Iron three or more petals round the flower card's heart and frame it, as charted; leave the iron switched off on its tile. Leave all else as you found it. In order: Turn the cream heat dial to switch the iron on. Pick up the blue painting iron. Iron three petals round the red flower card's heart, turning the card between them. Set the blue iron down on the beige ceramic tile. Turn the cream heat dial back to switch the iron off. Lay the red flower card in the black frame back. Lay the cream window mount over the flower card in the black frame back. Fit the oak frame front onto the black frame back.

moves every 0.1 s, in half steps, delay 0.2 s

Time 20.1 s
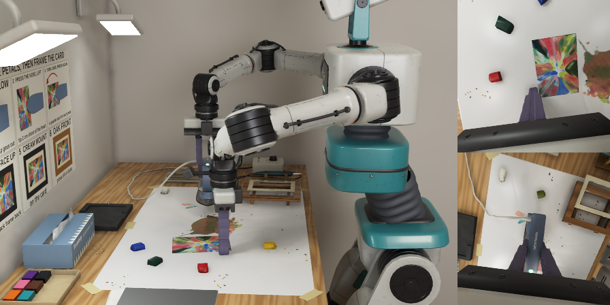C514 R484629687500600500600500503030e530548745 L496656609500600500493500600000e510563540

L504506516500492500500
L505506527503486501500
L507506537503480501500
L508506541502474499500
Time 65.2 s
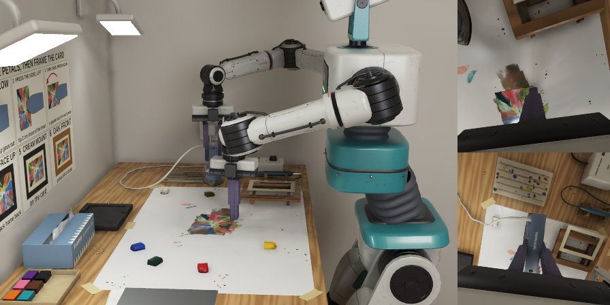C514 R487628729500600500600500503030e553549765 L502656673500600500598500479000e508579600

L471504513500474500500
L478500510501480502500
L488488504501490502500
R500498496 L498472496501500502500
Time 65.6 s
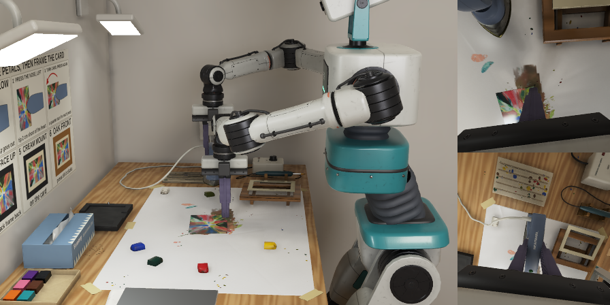C514 R487628729500600500600500503030e553549765 L496656677501600500600499501000e509578604

R497500477 L507460480500514500500
R490502453 L517456456500530500500
R485504422 L523460429500550500500
R481506397e438498456 L529466407500566500500
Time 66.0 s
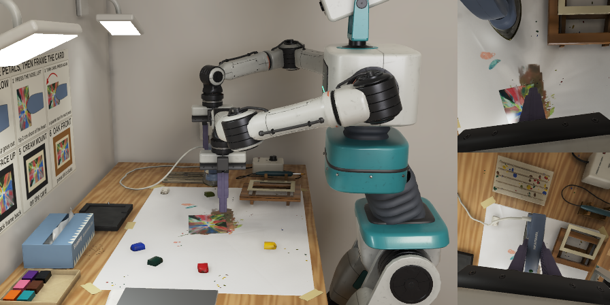C514 R487628726500600500600500503030e549549763 L496650674500600500600500495000e506575598

R479510389e432496446 L532468396499574498500
R479510393e434500440 L532470396499574498500
R482510408e445502444 L528476412497564499500
R485508422e459502454 L523482433497550499500
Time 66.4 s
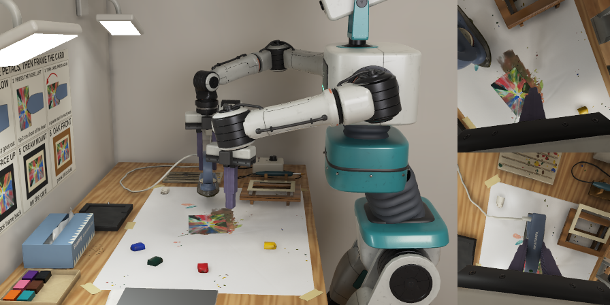C514 R482631703500600501600500503030e535549751 L502642654499600501585501448000e502570575

R491508446e473504467 L513490461498528496500
R494502467 L505496484499512498500
R499500485 L502500495
R500498496
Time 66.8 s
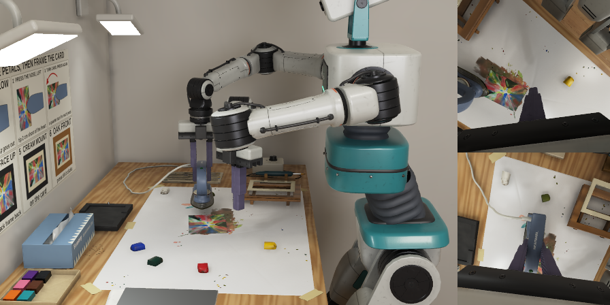C514 R479633688500600500600500503030e528550743 L506638642500600501566501425000e502568566

hold
hold
hold
hold
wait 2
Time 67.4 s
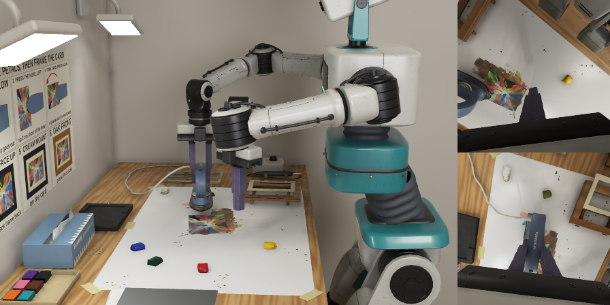C514 R479633687500600500600500503030e527550743 L506638641500600501565501424000e502568566

R512500498
R520506496
R522518495
R520526496
R512524498
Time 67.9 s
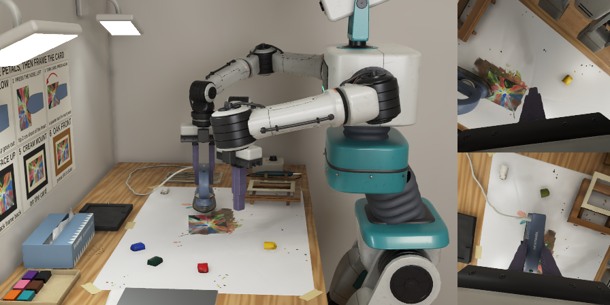C514 R483636686500600500600500503030e528551744 L506638641500600501565501424000e502568566

R504518500
R500512500
R500506500
hold
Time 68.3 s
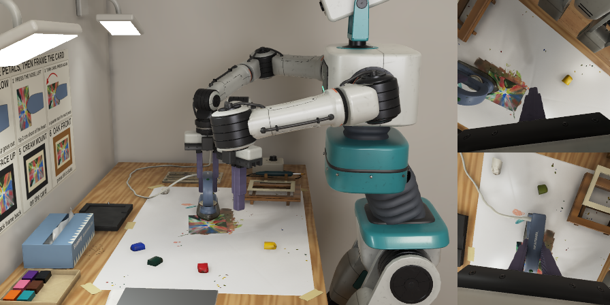C514 R484641686500600500600500503030e528553744 L506638641500600501565501424000e502568566

hold
L500500500500492500500
L500500500500482500500
L500500500500466500500
L500500500500448500500
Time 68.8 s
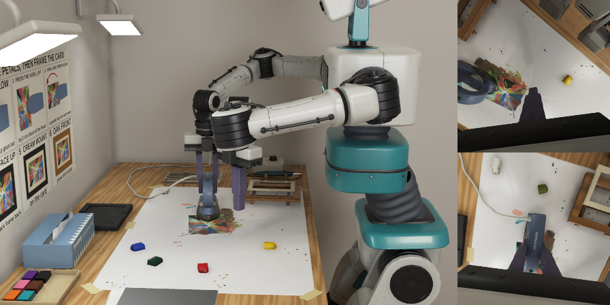C514 R484641686500600500600500503030e528553744 L506638641500600501568501427000e502568566

L500500500500432500500
L500500500500426500500
L500500500500428500500
L500500500500436500500
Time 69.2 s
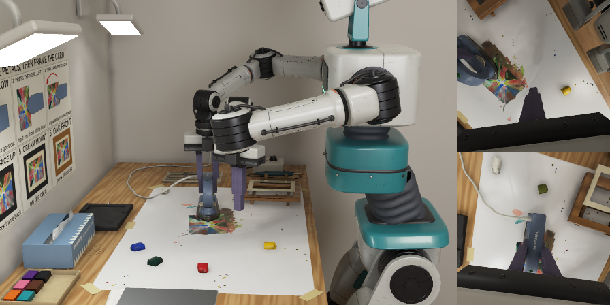C514 R484641686500600500600500503030e528553744 L506638641500600500593500462000e503570566

L500500500500454500500
R500498500 L500498500500472500500
R500488500 L500498500500486500500
R499474503
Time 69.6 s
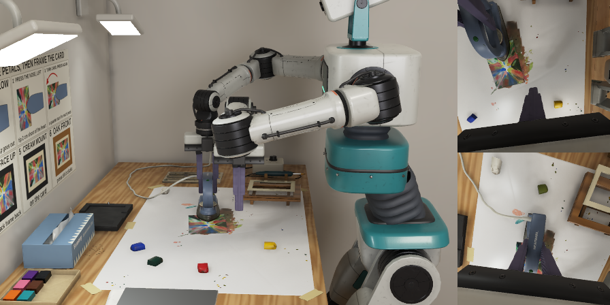C514 R484641686500600500600500503030e528553744 L506638641500600500600500503000e503571566

R498454508
R496442518e511470512 L500500500
R491432541e521466523
R490428565e535466536 L494504501
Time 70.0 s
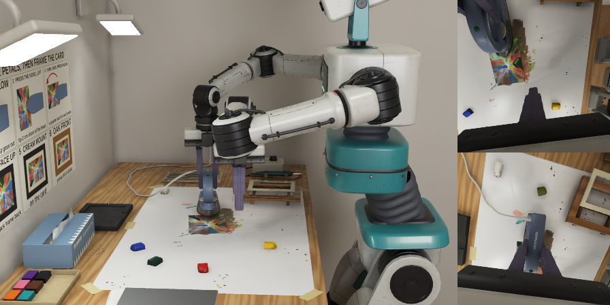C514 R484634687500600500600500503030e530549746 L506638641500600500600500507000e503571566

R486428583500496500500e542474541 L473510505
R482434594500490500500e544480540 L449516507
R483454603500478500500e542488536 L422524511
R482472610503466501500e537496530 L401532515
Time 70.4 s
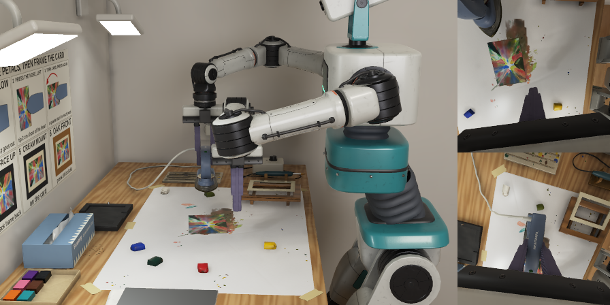C514 R481619703500600500600500506030e538544754 L502640642500600500600500507000e503572567

R481486617503456501500e536506528 L390536516
R480494618500450500500e528506521 L392534515
R481498620500448500500 L414528513
R480498618501448502500 L439520508
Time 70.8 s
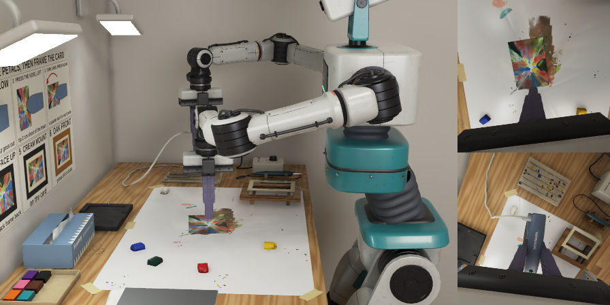C514 R478614728500600500594500533030e546544760 L480647645501600500600499507000e503573575

R481504612504450503500 L466510505
R482512605503458501500 L486502503
R485528590501472502500 L496500502
R486542576501484502500e490514494
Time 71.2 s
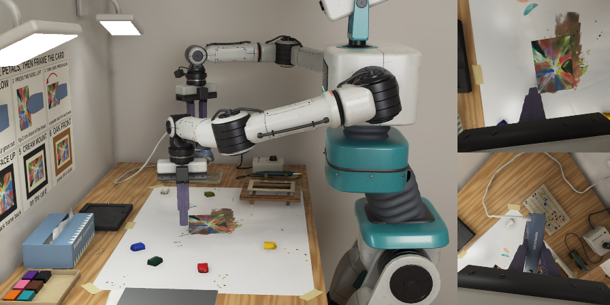C514 R473615753500600500575500566030e547547762 L469651647501600500600499507000e503573581

R488546559503492501500
R492540543
R494526526
R495510512
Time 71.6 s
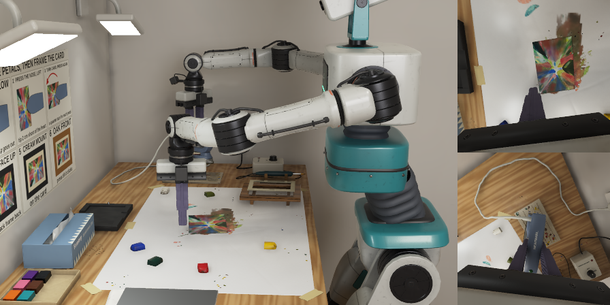C514 R471625769501600499567500574030e545551760 L468651647500600500600500507000e503573580

R499502503
hold
hold
hold
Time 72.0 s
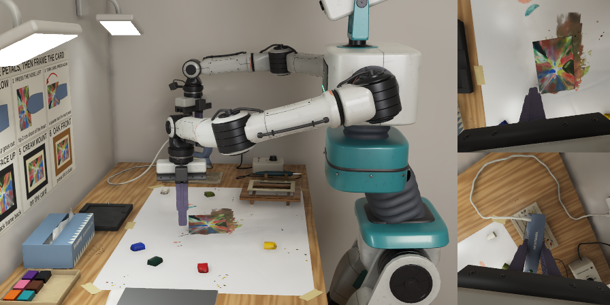C514 R470628772500600500567500574030e544552759 L468651647500600500600500507000e503573580

R499504498 L500506500
R499514498 L500514500
R500526500 L502524499
R502534499 L501526497
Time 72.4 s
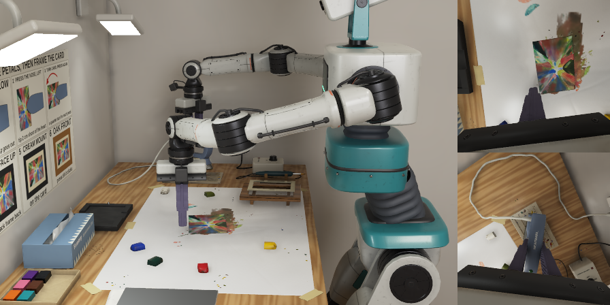C514 R470629772500600500567500574030e544553759 L469652647500600500600500507000e503574581

R502532499 L502520499
R501526497500500500535 L503512501
R500514500 L506506499500496500500
R500506500 L515506499500492500500
